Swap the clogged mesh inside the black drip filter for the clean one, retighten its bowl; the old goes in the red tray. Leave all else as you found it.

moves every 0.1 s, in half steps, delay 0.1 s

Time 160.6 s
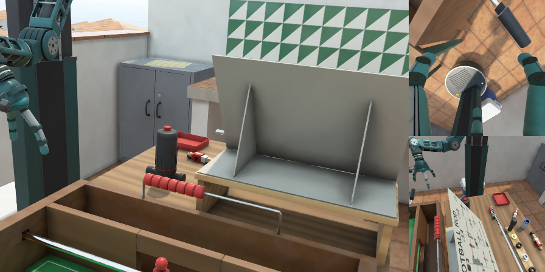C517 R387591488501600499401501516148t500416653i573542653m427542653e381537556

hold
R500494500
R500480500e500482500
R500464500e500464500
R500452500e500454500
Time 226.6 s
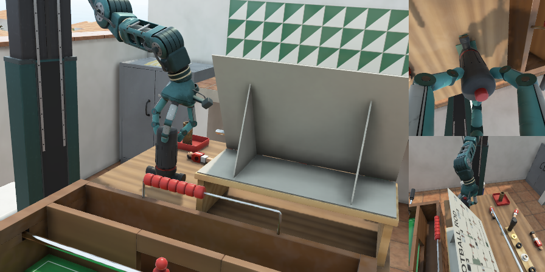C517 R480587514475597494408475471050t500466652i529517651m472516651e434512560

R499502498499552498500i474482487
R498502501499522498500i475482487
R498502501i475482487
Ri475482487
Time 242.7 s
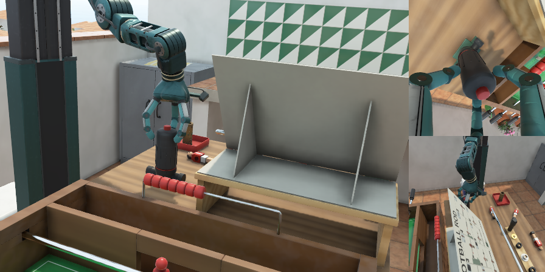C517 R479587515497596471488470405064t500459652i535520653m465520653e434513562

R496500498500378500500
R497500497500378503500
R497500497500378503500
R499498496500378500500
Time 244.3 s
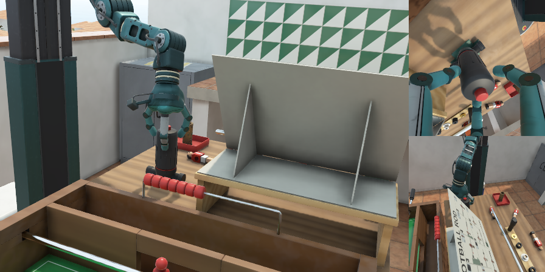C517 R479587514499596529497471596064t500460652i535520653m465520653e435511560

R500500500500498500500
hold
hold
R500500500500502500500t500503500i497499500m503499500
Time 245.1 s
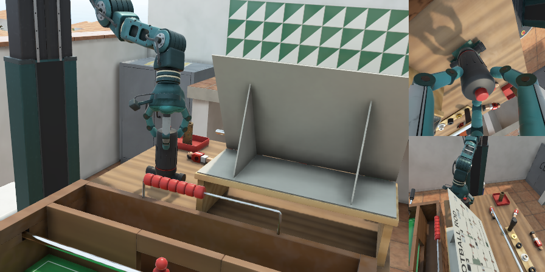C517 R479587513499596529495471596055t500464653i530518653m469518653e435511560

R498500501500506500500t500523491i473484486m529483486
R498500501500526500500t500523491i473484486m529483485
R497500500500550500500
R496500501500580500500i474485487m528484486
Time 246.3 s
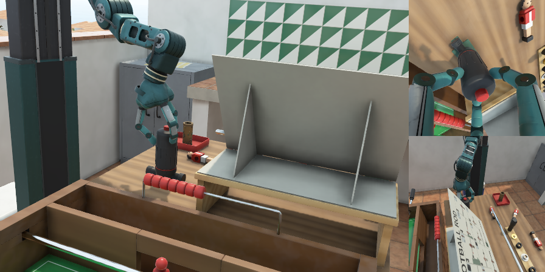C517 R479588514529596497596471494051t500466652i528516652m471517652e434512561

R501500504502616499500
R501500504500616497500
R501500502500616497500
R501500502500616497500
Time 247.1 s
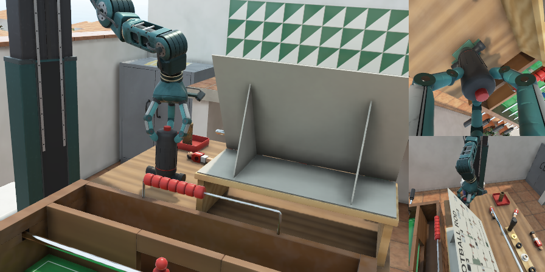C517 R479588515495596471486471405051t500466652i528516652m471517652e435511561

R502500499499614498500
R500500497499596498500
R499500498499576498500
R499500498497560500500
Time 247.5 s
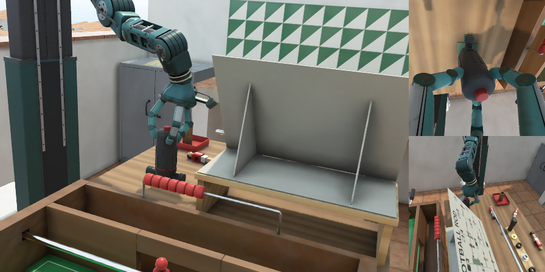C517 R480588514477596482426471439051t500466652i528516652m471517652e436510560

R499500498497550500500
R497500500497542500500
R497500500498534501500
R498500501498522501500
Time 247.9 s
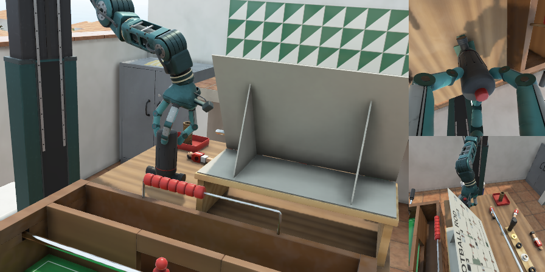C517 R480588514473596490410471467051t500466652i528516652m471517652e435511560

hold
Rm527483486
Rm527483486
R498500501498504501500m527483486
R498500501498518501500m527483486
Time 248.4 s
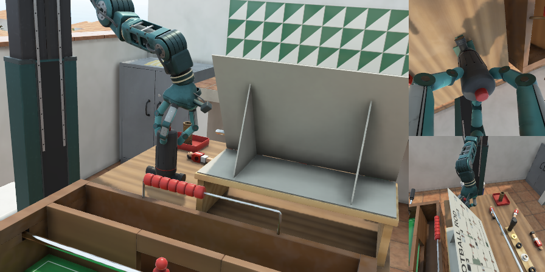C517 R480588514472596492408471473051t500466652i528516652m471517652e435510560

R498500501500528500500m527483486
R498500501500524500500m527483486
Ri475485488m527483486
Ri476485488m527483485
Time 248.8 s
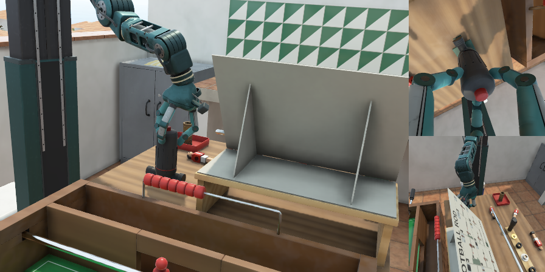C517 R480588514472596496406472483050t500465652i528516651m471517652e435510560

Ri476485488m527483485
R501500502497508503500i476485488m526482485
R500500500498520501500i476485488m526482485
R500500500498532501500i476485488m526482485
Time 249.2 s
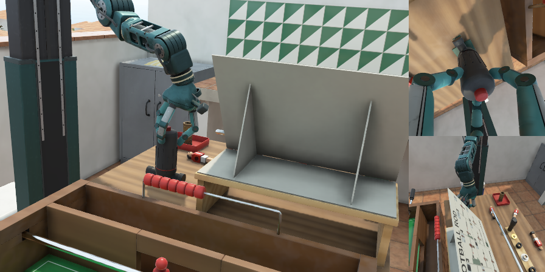C517 R480588514471596496405471485050t500465652i528516651m471517652e435510560

R501500502498528501500i476485488m526482485
Ri477485489m526482485
Ri477485489m526482485
Ri477485489m526482485
Rt500518494i482488493m520486490
Rt500506498i494496498m507495497
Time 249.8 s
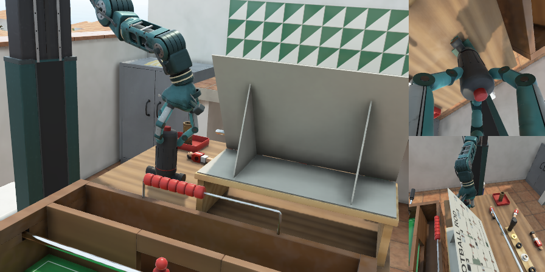C517 R479588514471596500404471495050t500465652i527516651m471517652e435510560

R501500502t500499500i501500500m499500500
Rt500498500
Rt500498500i500500499m499501500
Rt500497500i501500500m498501500
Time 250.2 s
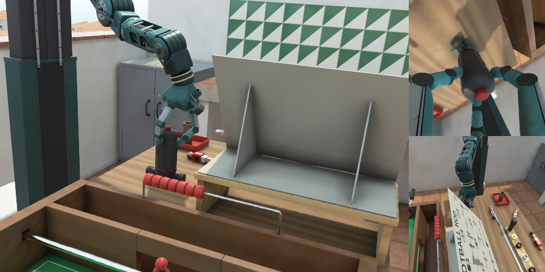C517 R479588514471596500404471498055t500463652i530517652m469518652e435510560

Rt500494500i505503500m494503500
Rt500489501i512507501m489506500
Rt500485501i516509501m486508500
Rt500490500i512507500
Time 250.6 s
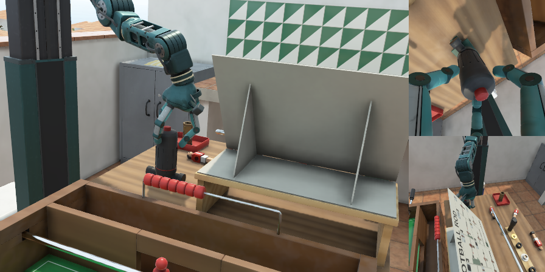C517 R479588514471596500404471499071t500455652i537521652m462522652e436510560

Ri506504500
Rt500499500
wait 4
R500498500
hold
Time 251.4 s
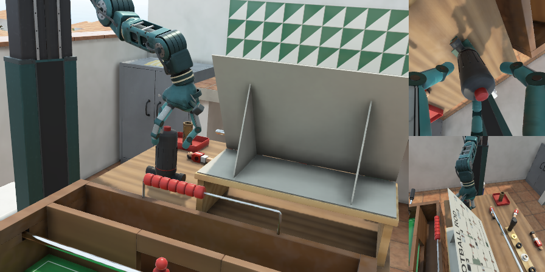C517 R479588514471596500404471499090t500447653i546527652m454527652e436510560

R500496500
R500474500
R500448500499500498500
R497426505495500494500
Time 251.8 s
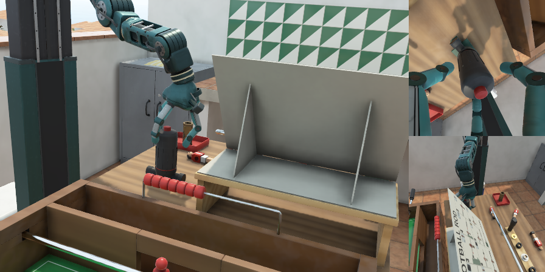C517 R479586514471596500404471499090t500447653i546527652m454527652e435511560

R490422510491498489500
R483438517485496478500
R476458522481494469500
R471470528476492463500
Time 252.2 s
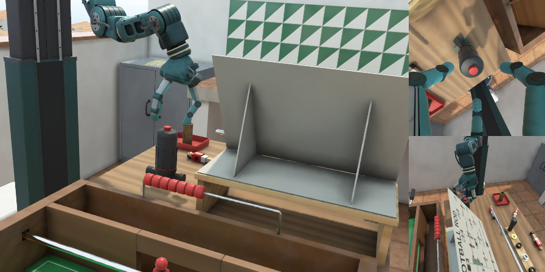C517 R478571515480598493402480499090t500447653i546527652m454527652e428521567

R468472531471492457500
R465474533467490452500
R465474536464488449500
R466474535466490451500
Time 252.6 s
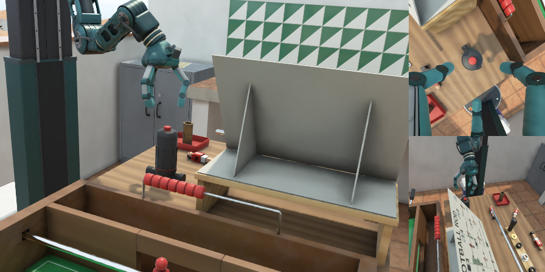C517 R473565521511596473401510494090t500447653i546527652m454527652e410535583

R471478528471492457500
R479482519478494466500
R489490509488496482500
hold
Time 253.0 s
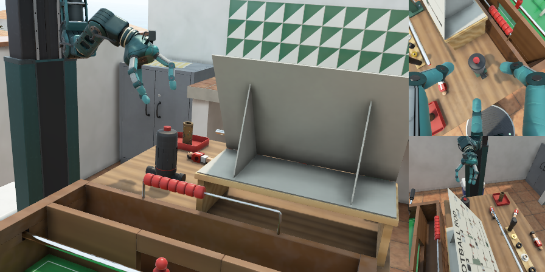C517 R468560527541580456409537483090t500447653i546527652m454527652e394541601

hold
hold
hold
hold
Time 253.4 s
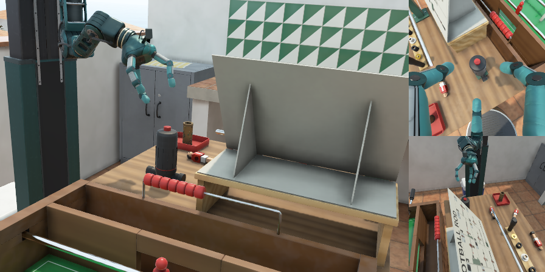C517 R468559527543578455410539481090t500447653i546527652m454527652e393541603

hold
hold
hold
hold
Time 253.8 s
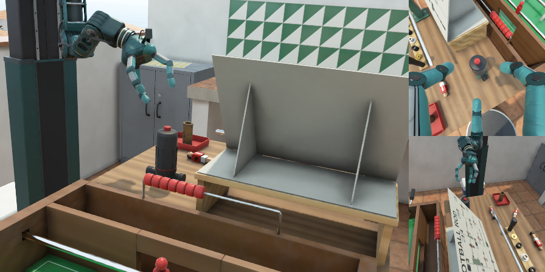C517 R467559527543578455410539481090t500447653i546527652m454527652e393541603

hold
hold
hold
hold
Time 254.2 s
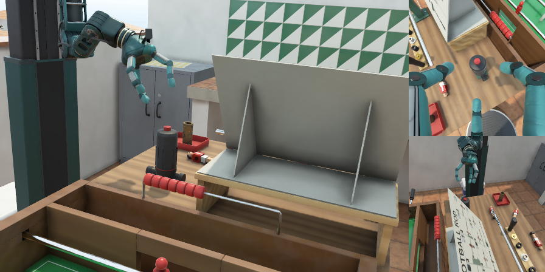C517 R467559527543578455410539481090t500447653i546527652m454527652e393541603

hold
hold
hold
hold
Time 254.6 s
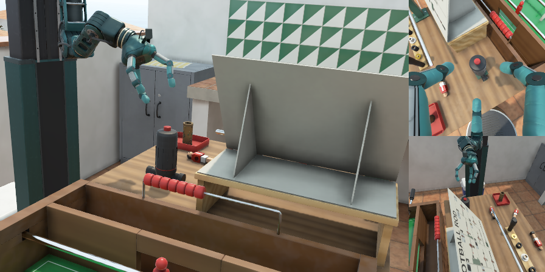C517 R467559527543578455410539481090t500447653i546527652m454527652e393541603

done
